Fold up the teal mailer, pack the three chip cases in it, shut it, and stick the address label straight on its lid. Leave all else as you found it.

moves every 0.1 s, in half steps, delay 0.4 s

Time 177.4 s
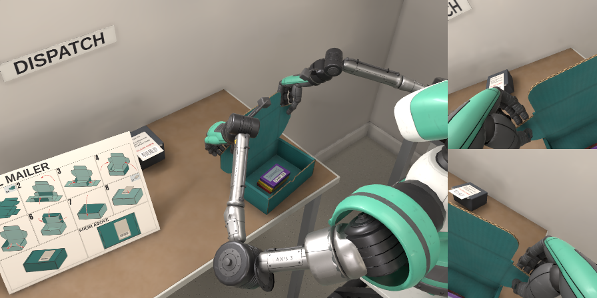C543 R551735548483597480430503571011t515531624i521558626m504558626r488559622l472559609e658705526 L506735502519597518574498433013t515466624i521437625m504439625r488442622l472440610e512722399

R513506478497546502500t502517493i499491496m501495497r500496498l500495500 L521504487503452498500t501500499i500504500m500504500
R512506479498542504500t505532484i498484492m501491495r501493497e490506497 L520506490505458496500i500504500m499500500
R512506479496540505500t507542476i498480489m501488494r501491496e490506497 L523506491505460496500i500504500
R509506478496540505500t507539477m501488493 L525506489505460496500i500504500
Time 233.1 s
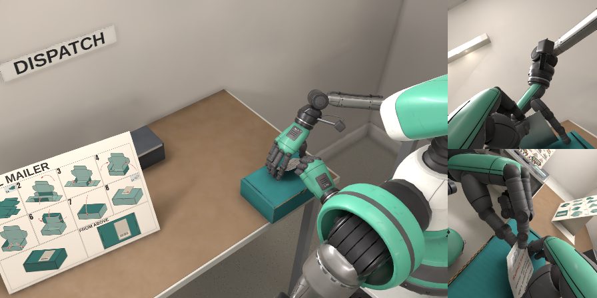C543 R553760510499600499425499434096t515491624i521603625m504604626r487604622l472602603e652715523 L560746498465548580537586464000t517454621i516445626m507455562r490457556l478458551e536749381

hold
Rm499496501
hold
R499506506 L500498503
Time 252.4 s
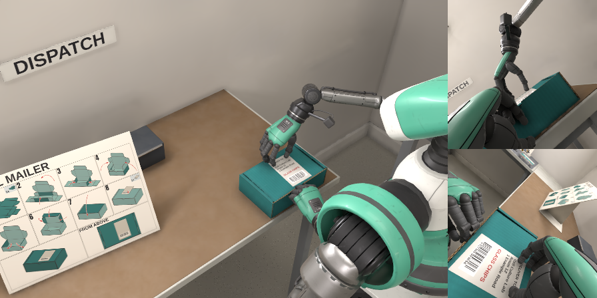C543 R546760519498600502418499443041t515520625i521574625m499577626r487574622l472577609e648714523 L560773489473571565527571435013t515479625i517446622m506456574r490460566l479460559e530745373

R498500504500500500500t499500500m512481495 L498500501500500500500
Rm515478495
Rm511477494
R510510483m505484494
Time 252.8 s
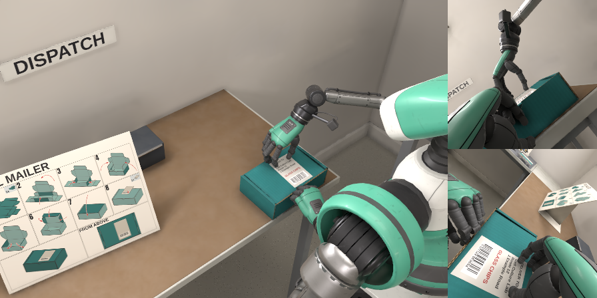C543 R548759516496600503417498444043t516519625i521574625m496581626r486574622l472577609e651714523 L561773488474571566527571435012t515479625i517447622m506456574r490460566l479460559e530745372

Ri499501500 Li496465497
L487492512
Rt498502500m503491497 Li495465497
Rt500501500m498505502 Li501514502
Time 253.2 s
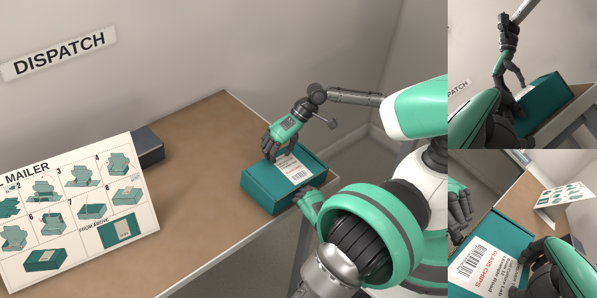C543 R546758519493600505415497447039t516519624i522573625m504574625r487575622l472577609e651714523 L562774487474571566526571434020t515479625i516431625m506456575r490460566l479460559e531745371

Ri499501500m497512505 Li503528503
Rm497509503 Li503528502
Rm498507502 Li502521499
Rm498505501 Li501507499
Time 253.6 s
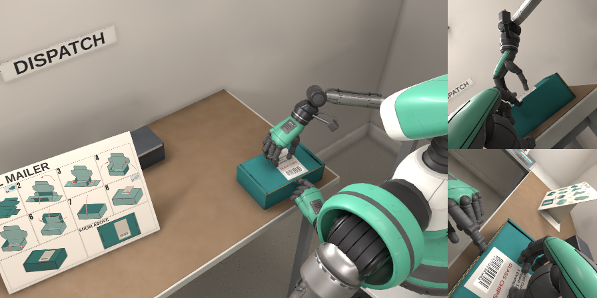C543 R548759517496600504417498445032t515519625i522573625m508559620r488575622l472577609e651714523 L561773488474570566527571435037t515479625i512397623m506456575r490460566l479460559e530745372

R500500500
Rm499503501 Le515506489
Le535512474
Le548514467
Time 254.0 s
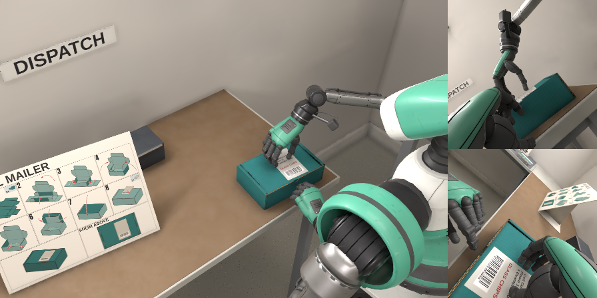C543 R548759517496600503417498444037t515520625i521575625m505570624r488575622l472577609e650714523 L561773488474571566527571435023t515479625i515426626m506456574r490460566l479460559e531745372

Le554514468
L500500500e558512470
L498500497e555508470
R500494507499500498500 L486490478e523494461
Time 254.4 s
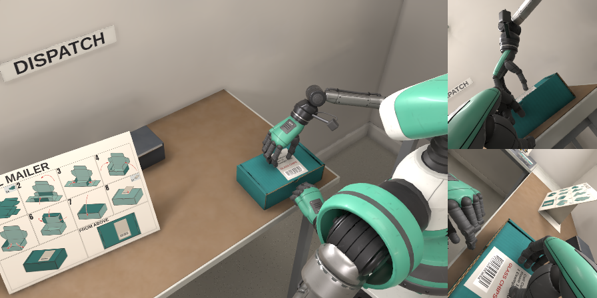C543 R547759517496600503417498444039t515520625i521575625m504574625r488575622l472577609e650715523 L561773488474571566527571435021t515479625i516428625m506456574r490460566l479460559e534746370

R499488513 L474478455500502500500
R497486520498500497500 L459472448498506501500
R498492524496500495500 L450470452497508500500
R500498527496500495500 L444470461497512500500
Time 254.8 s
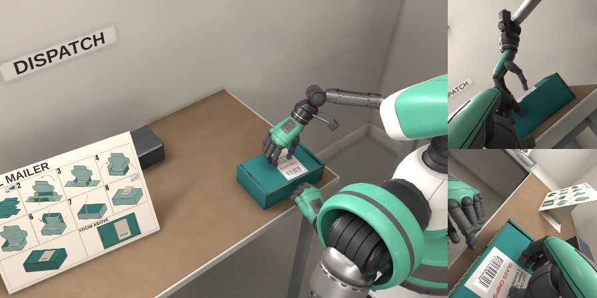C543 R548759517496600503417498444039t515520625i521575625m504574625r488575622l472577609e650714523 L561773488474571566527571434021t515479625i516428625m506456574r490460566l479460559e545748363

R499502526498500497500 L441470467494516499500
R500510517 L437470472493520500500
R500518507 L434470474493522500500
R500520500 L432470475493526500500
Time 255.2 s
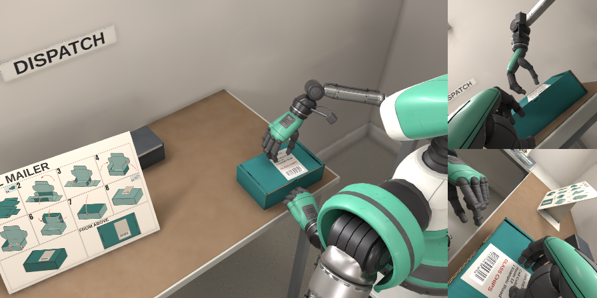C543 R547757520498600501417499444039t515520625i521574625m504574625r488575622l472577609e648713523 L553767479476571566524570433021t515479625i516428625m506456574r490460566l479460559e538741353

R499516498 L432470478492528499500
R500508500 L431472481492530499500
R503508500499500498500 L429474485492532499500
L436478490490532500500
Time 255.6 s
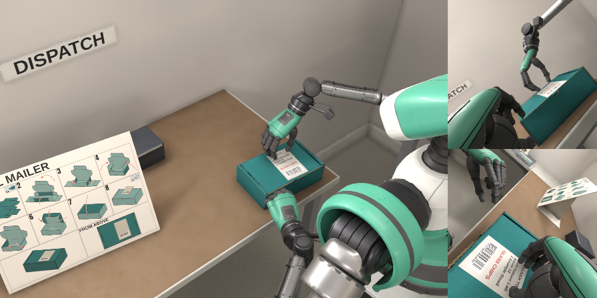C543 R548758524500600500417500444039t515520625i521574625m504574625r488575622l472577609e647714523 L542762473484574565516567428021t515479625i516428625m506456574r490460566l479460559e521724346

L441482491487530499500e526522481
L450486489490524500500e531540485
Rm500501501 L470490492496514501500
hold
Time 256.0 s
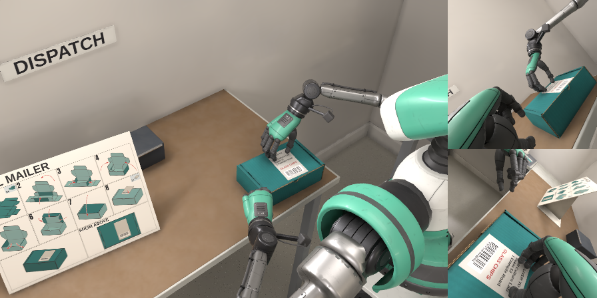C543 R547760524500600500417500444040t515519625i521574625m504574625r488575622l472577609e647714523 L527755468501578563498563422021t515479625i516428625m506456574r490460566l479460559e510704342

hold
R503504500 L501498502
R502492499
R507482490t500500499
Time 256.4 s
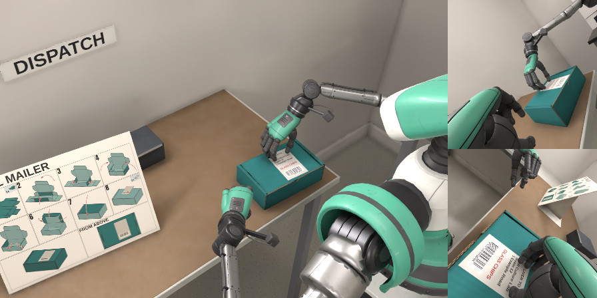C543 R547760524500600500417500444040t515519625i521574625m504574625r488575622l472577609e647714523 L518752466511582556484557420021t515479625i516428625m506456574r490460566l479460559e515708339

R521484465
R532496449t500499500
R523510463m500499499
R508516487
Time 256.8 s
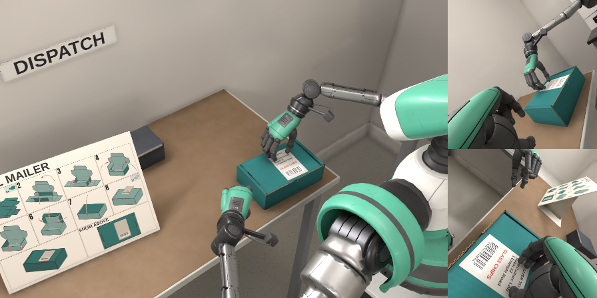C543 R548760524500600500417500444040t515520625i521574625m504574626r488575622l472577609e647714523 L518752466511582556483557420021t515479625i516428625m506456574r490460566l479460559e515708339

R500518500t500501500
R498514501t500501500
hold
Rm500501501
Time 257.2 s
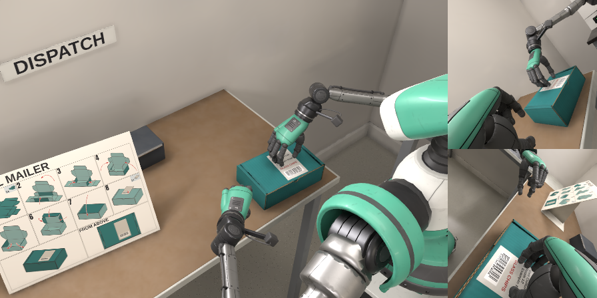C543 R552758517500600500417500444040t515519624i521574625m504575626r488575622l472577609e653714523 L518752466511582556483557420021t515479625i516428625m506456574r490460566l479460559e515708339

hold
hold
hold
Rt499502500m500502501
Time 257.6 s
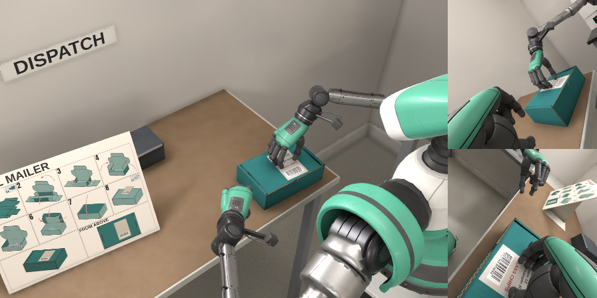C543 R552760516500600500417500444040t515518624i521574625m504573625r488575622l472577609e653715522 L518752466511582556483557420021t515479625i516428625m506456574r490460566l479460559e515708339

hold
hold
Rt499503500
Rm501503501
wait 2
R502494499
R505482494
R518482470t500500499m499501501e522488503
R531494448t500499500m499499500
R528508457m499498499
R513518483m500498499
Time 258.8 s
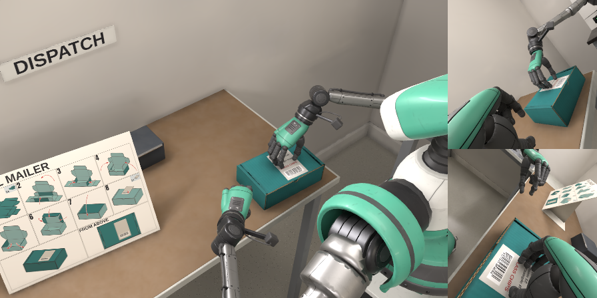C543 R552760516500600500417500444039t515520625i521574625m505575625r488575622l472577609e653715522 L518752466511582556483557420021t515479625i516428625m506456574r490460566l479460559e515708339

R502518499
R498516501
hold
hold
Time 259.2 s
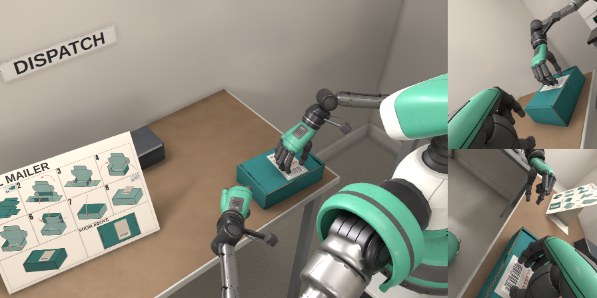C543 R557759509500600500417500444040t514520624i521574625m504575626r488575622l472577609e658713522 L518752466511582556483557420021t515479625i516428625m506456574r490460566l479460559e515708339

hold
Rm500501501
hold
Rt501500500
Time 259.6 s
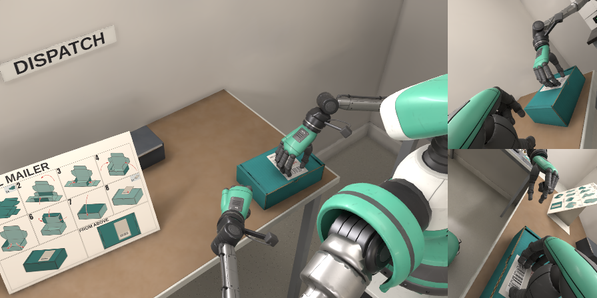C543 R557761508500600500417500444040t515519624i521574625m504573625r488575622l472577609e658714522 L518752466511582556483557420021t515479625i516428625m506456574r490460566l479460559e515708339

Rm500502501
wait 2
R501496502t500495500i500505500m500509501r500506500l500506500 Lt500506499i499494500
R502478503t500487500i500511500m500516501r500511500l500511500 Lt500511499i499488500
R513442515t500483500i500516500m500522500r500516500l501513499 Lt500516500i499483500
R528412532t500488500i500512500m500511499 Lt500514500i500486500
R547412550m500503499
R561426562l500501500
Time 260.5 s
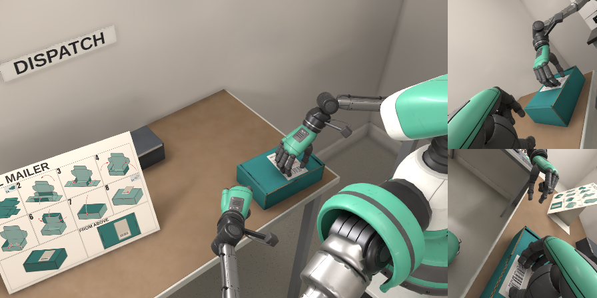C543 R557760508500600500417500444041t515519624i521575625m504575625r488576622l472578609e659714522 L518752466511582556483557420023t515479625i515427625m506456574r490460566l479460559e515708339

R570442572
R572452578l500501500
R574460580l499502499
R569466574498500501500e542468494
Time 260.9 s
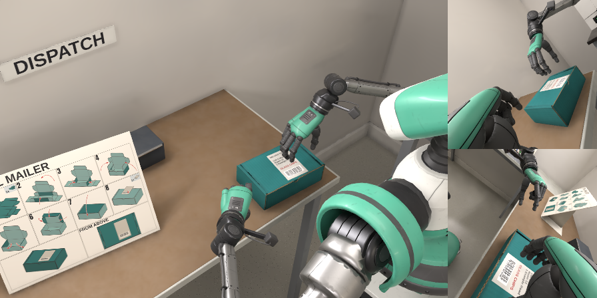C543 R563745515500600500417500444073t515503625i521590625m504593625r488591622l473590608e663708524 L518752466511582556483557420048t515496624i515410625m506456574r490460566l479460559e515708339

R544480547
R517494517
hold
hold
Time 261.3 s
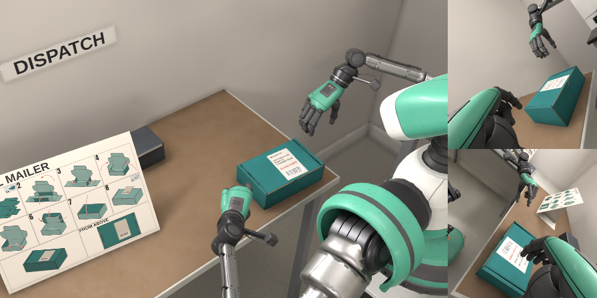C543 R578735531500600500417500444073t515503624i521591625m504591625r488591622l473592608e674701523 L518752466511582556483557420050t515497624i515409625m506456574r490460566l479460559e515708339

hold
hold
hold
L502500499
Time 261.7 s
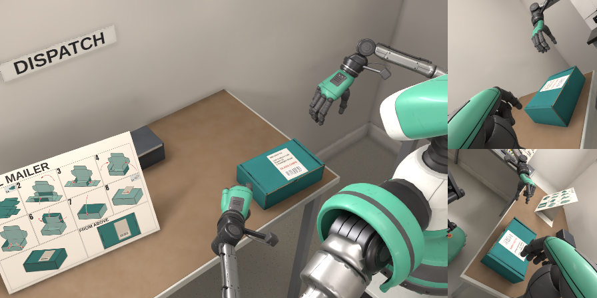C543 R584732537499600500417499444073t515503624i521591625m504591625r488591622l473589609e678698523 L518752466511582556483557420050t515497624i515409625m506456574r490460566l479460559e515708339

L502500499
hold
hold
hold
hold
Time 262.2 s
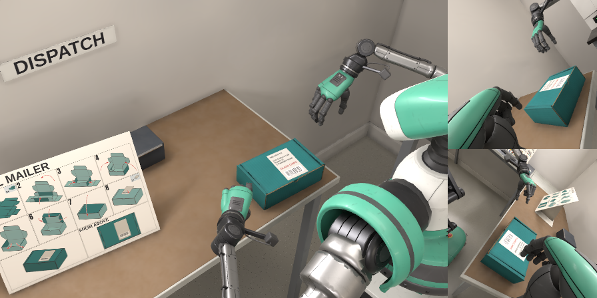C543 R584732537500600500417500444073t515503624i521591625m504591625r488591622l473589609e678698523 L518752466511582556483557420050t515497624i515409625m506456574r490460566l479460559e515708339

hold
hold
hold
hold
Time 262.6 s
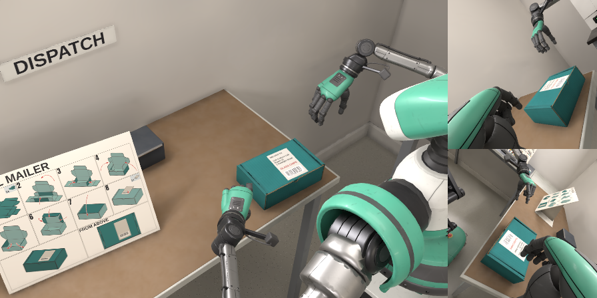C543 R584732537500600500417500444073t515503624i521591625m504591625r488591622l473589609e678698523 L518752466511582556483557420050t515497624i515409625m506456574r490460566l479460559e515708339

hold
hold
hold
hold
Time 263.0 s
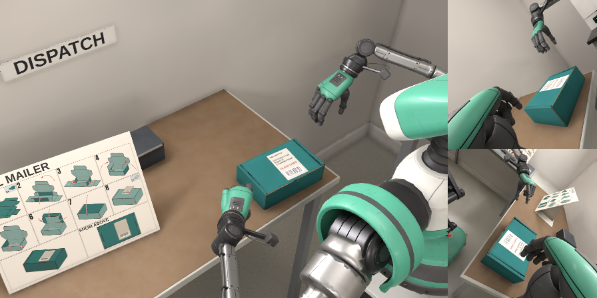C543 R584732537500600500417500444073t515503624i521591625m504591625r488591622l473589609e678698523 L518752466511582556483557420050t515497624i515409625m506456574r490460566l479460559e515708339

done
